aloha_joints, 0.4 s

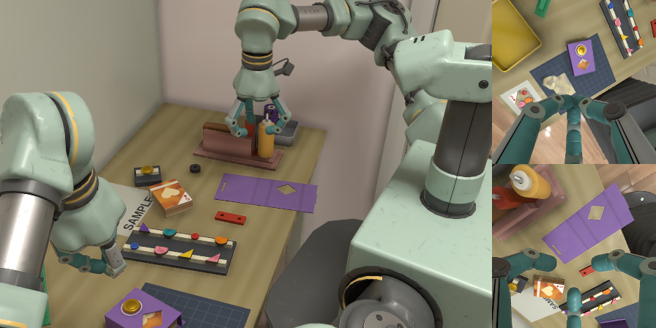R joints 118 49 -100 108 -109 118 66, 448 -255 152, 0 0 -100, -68 74 0, 46, tips 0 -31 133, 27 15 133, -27 15 132. L joints 111 59 -69 114 -107 132 -57, 382 256 235, 7 -25 -97, 26 -93 26, 0, tips 0 7 147, 6 -5 147, -7 -4 147. Torso joints 257. Base. Camera -25 615 744, 41 -72 -56, -86 -50 2
[1.934, 1.030, -1.213, 1.984, -1.870, 2.299, -1.002, 0.00, 0.000, 0.007, 0.147, 0.006, -0.005, 0.147, -0.007, -0.004, 0.147, 2.064, 0.857, -1.741, 1.877, -1.902, 2.057, 1.143, 0.32, 0.000, -0.031, 0.133, 0.027, 0.015, 0.133, -0.027, 0.015, 0.132, 0.257, 0.000, 0.000, 0.000]

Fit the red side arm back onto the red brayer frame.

[1.935, 1.030, -1.213, 1.984, -1.870, 2.298, -1.002, 0.00, 0.000, 0.003, 0.145, 0.002, -0.002, 0.144, -0.003, -0.002, 0.144, 1.947, 0.677, -1.617, 2.005, -1.876, 1.975, 1.507, 0.32, 0.000, -0.031, 0.133, 0.027, 0.015, 0.133, -0.027, 0.015, 0.132, 0.257, 0.000, 0.000, 0.000]
